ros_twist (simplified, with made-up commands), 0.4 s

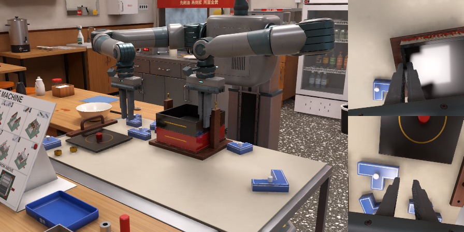R 528 -238 82, 0 0 -100, 0 -100 0, 27. L 513 130 120, 0 -1 -100, -1 -100 1, 6. Base. Camera 1533 827 517, -74 -61 -29, -63 78 -1

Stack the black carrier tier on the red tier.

right_twist: {linear: {x: 0.000, y: 0.078, z: 0.020}, angular: {x: 0.00, y: 0.00, z: 0.00}}
right_gripper: {position: 0.027}
left_twist: {linear: {x: 0.000, y: -0.003, z: 0.002}, angular: {x: 0.04, y: -0.01, z: 0.00}}
left_gripper: {position: 0.032}
cmd_vel: {linear: {x: 0.000, y: 0.000}, angular: {z: 0.000}}
